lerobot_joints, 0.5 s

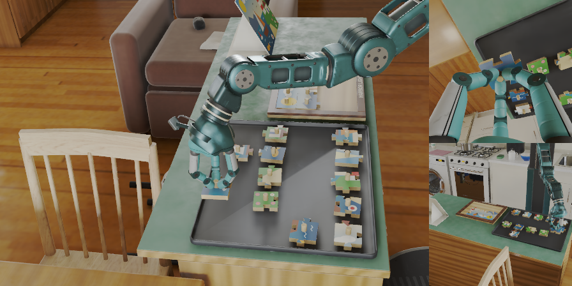R joints -15 51 47 10 -59 164, 674 177 141, 0 0 -100, -88 -48 0, 8, tips 0 -12 152, 10 6 152, -11 6 151. Torso joints 726. Base. Camera 618 1096 879, 5 -82 -57, -100 0 -7
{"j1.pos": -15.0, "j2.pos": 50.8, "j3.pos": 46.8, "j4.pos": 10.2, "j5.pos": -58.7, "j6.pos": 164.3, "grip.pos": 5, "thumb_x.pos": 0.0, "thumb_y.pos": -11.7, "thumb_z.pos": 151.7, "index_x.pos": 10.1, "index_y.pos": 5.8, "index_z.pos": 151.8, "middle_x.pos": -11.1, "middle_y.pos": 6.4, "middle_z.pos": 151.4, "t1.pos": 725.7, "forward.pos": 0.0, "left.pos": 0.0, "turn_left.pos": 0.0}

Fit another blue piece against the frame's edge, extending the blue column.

{"j1.pos": -15.0, "j2.pos": 50.9, "j3.pos": 45.1, "j4.pos": 10.4, "j5.pos": -57.2, "j6.pos": 164.0, "grip.pos": 0, "thumb_x.pos": 0.0, "thumb_y.pos": -5.9, "thumb_z.pos": 148.8, "index_x.pos": 3.0, "index_y.pos": 2.3, "index_z.pos": 148.1, "middle_x.pos": -4.3, "middle_y.pos": 2.6, "middle_z.pos": 147.6, "t1.pos": 748.4, "forward.pos": 0.0, "left.pos": 0.0, "turn_left.pos": 0.0}
